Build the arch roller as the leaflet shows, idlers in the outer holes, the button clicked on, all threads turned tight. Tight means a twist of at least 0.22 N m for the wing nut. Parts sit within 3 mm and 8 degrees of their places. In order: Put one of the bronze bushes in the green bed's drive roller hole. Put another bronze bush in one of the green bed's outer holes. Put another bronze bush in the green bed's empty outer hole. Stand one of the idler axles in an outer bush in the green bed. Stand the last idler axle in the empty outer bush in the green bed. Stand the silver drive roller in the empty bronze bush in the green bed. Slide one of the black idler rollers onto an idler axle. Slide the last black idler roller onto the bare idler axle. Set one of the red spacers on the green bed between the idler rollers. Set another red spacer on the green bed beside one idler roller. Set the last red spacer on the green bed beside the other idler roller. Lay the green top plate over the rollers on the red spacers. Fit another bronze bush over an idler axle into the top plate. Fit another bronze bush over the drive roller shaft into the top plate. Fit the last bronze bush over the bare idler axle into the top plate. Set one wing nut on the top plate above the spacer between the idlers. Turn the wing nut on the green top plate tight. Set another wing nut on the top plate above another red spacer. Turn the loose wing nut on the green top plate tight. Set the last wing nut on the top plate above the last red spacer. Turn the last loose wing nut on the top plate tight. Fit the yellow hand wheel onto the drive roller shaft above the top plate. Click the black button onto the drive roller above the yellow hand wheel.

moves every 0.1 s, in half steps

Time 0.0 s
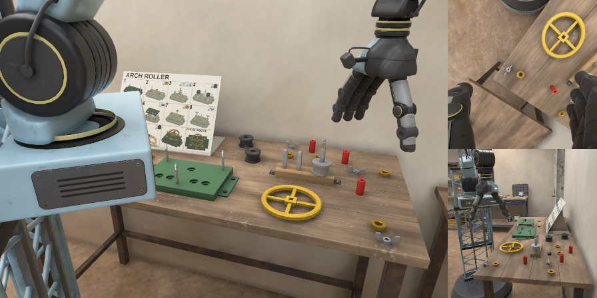C523 R577556414499600500474499597152t500408676i530590678m500590678r470590678e502408375

hold
B495500500
B482500500
B466500500
B456500500
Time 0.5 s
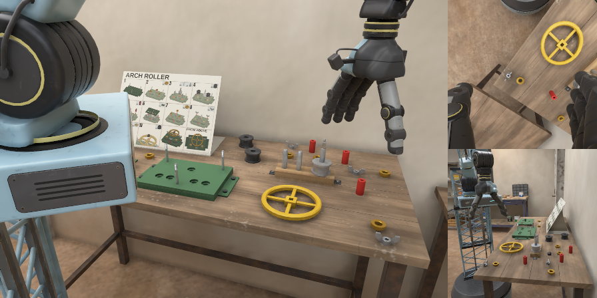C523 R567556411499600500474499597152t500408676i530590678m500590678r470590678e495408373

B457500500
B468500500
B484500500
hold
hold
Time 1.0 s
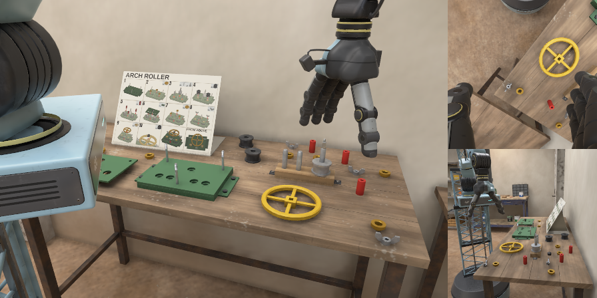C523 R556556408500600501474499597152t500408676i530590678m500590678r470590678e481407369

hold
hold
hold
hold
Ri500502499r500502499
Ri500510495r500510495
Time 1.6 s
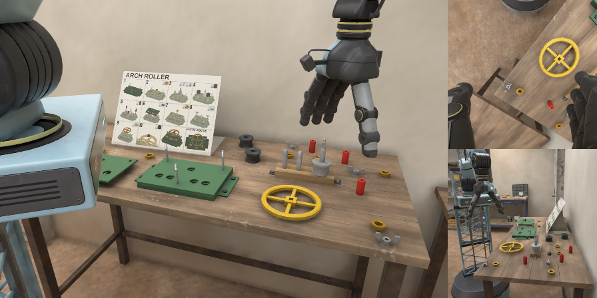C523 R557556408499600500474499597152t500408676i530590678m500590678r470590678e482408369

Ri500520490r500520490
Ri500523487r500523487
Ri500525484r500525484
Ri500516489r500516489
Ri500511491r500511491
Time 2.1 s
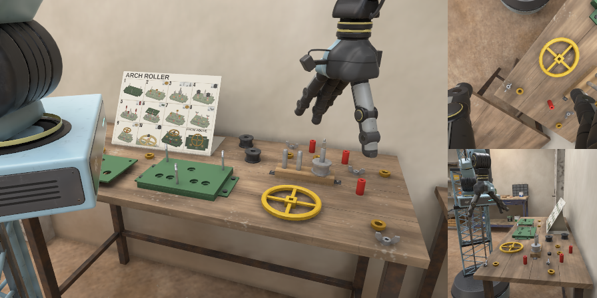C523 R557556408499600500474499597152t500407676i530621660m500590678r470621660e482408370

hold
hold
R500504516500498500500t500503500m500497500
R500510537t500507500i500503497m500494500r500503497
R501516558500496500500t500509500m500491500
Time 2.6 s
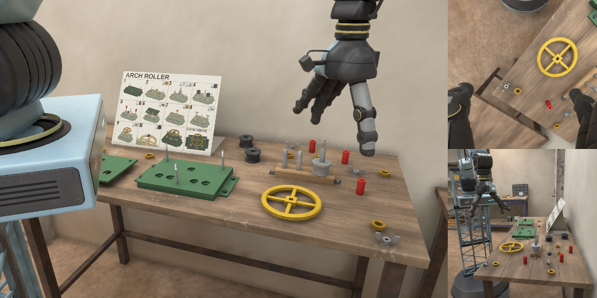C523 R556557412499600501473499596152t500410676i530622660m500587679r470622660e483408371

R501518574500492500500t500510500m500490500
R501522593500490500500t500510499m500490499
R500528608500490500500t500509499m500489499
R500532620501490498500t500507500m500490500
R500532623501490498500t500506500m500490500
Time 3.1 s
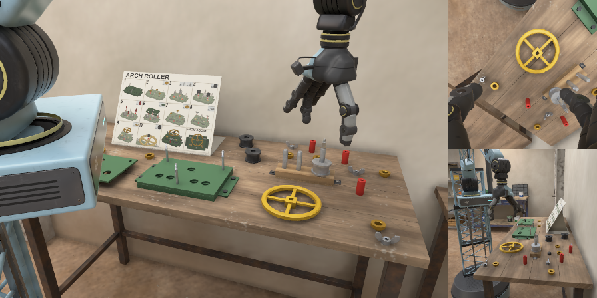C523 R557564437499600500465500594123t500424676i530621660m500570678r470621660e492415383

R499532622501490498500t500506500m500489500
R499532622501490498500t500507500m500488500
R499532622501488498500t500508500m500488500
R501530621501488498500t500508500m500488500
R501532621501490498500t500509500m500488499
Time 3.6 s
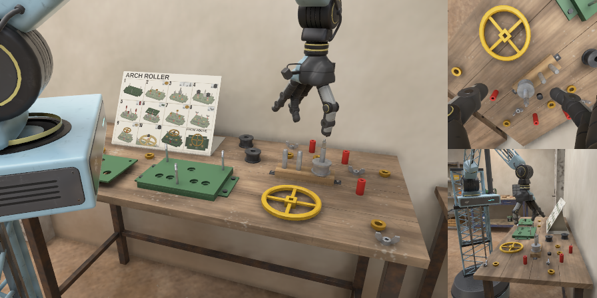C523 R557572469500600499456500590097t500433676i530621660m500554678r470621660e501427402

R499532622503490499500t500509500m500488494
R499532622503490499500t500509499m500489488
R501530621501490498500t500509500m500489485
R500530616501490498500t500510500m500490488
R500528608501490498500t500510498m500490493
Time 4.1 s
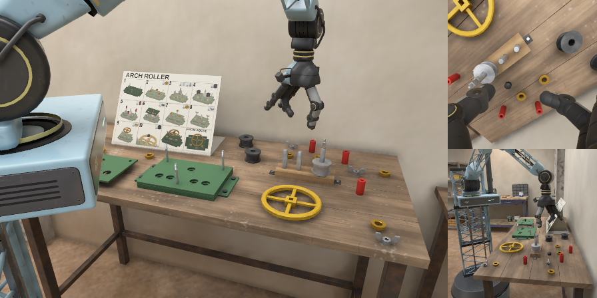C523 R557581501499600499448500585066t500445676i530621660m500535663r470621660e506444422

R502524589501492498500t500511493m500497497
R502518573503492499500t500511488m500498499
R499514553t500511484m500498500
R500510539501496498500t500510487
R499506525t500509492
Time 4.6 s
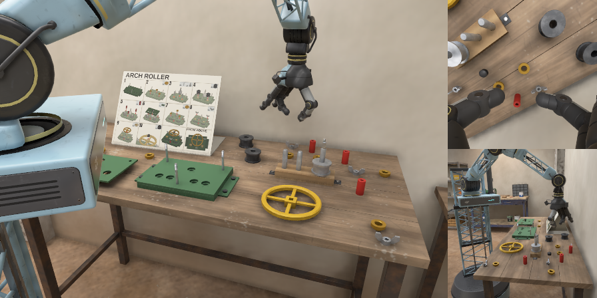C523 R557586519500600500443500582045t500462663i530621660m500530660r470621660e507456434

R501504514t500502502i500503497m500496499r500503497
R501500505t500503504i500501499m500487495r500501499
Rt500496501i500504496m500500499r500504496
Rt500500498m500503501
Rt500503497m500506502
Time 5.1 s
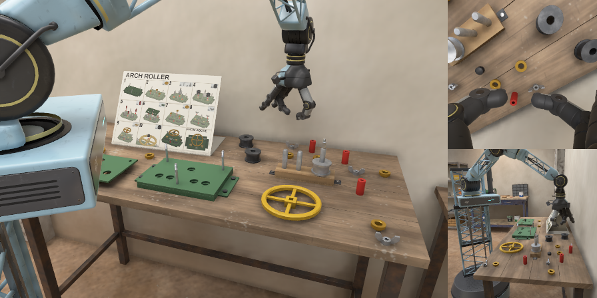C523 R557586522500600500443500582036t500466659i530620661m500525659r470620661e507457436

Rm500503501
R500506500e501508498
R500520500e501522498
R501536498e501536498
R500548500e502544501
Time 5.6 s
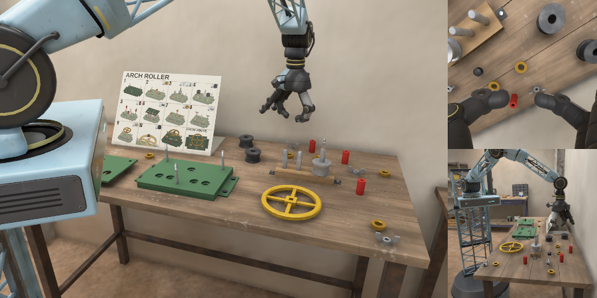C523 R557591521500600500443500582035t500469658i530620661m500528660r470620661e507461435

R500550500e502546501
R500548500e502544501
R498540499e500540500
R498538499e498538499
R500540500e500540500
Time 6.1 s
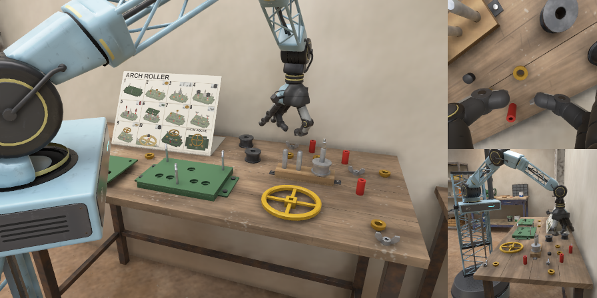C523 R557603522500600500443500582035t500470658i530620661m500528660r470620661e507473436

R500538500e500538500
R500538500e500538500
R499538497e498538499
R501540498e498540499
R500534500e499538497
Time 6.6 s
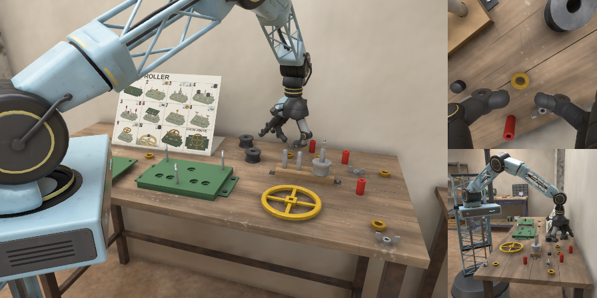C523 R557613521500600500443500582035t500470658i530620661m500528660r470620661e507483436

R500522500e498530496
Re497514498
hold
hold
hold
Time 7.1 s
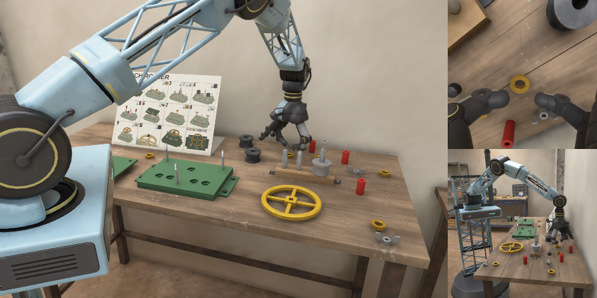C523 R557616521500600500443500582035t500470658i530620661m500528660r470620661e507487435

hold
R497510494
R494520487502500501500
R494526490
R499522495
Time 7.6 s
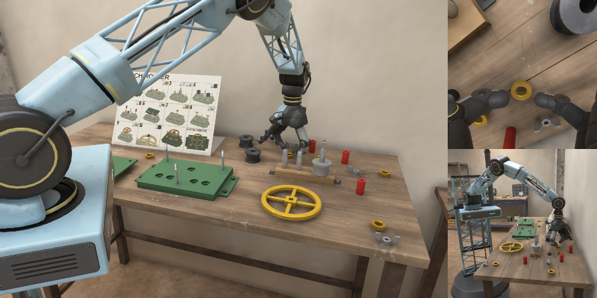C523 R556620520500600500443500582035t500470658i530620661m500528660r470620661e508487435

R500518500
R500512500
hold
hold
hold
R501500498t500503500m500497500
